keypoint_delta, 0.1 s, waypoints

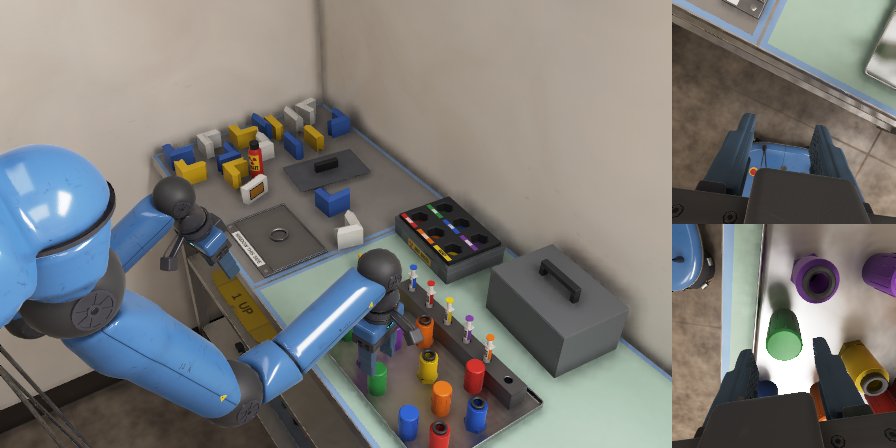R 53 1008 868, 0 100 0, 62 0 78, 50. L -253 922 1047, 23 94 25, 74 0 -68, 50. Base. Camera 1104, -2 62 79, 100 3 0

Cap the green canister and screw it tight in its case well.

R501503500496499502497500501 L500500501501500499501500499 B500500500
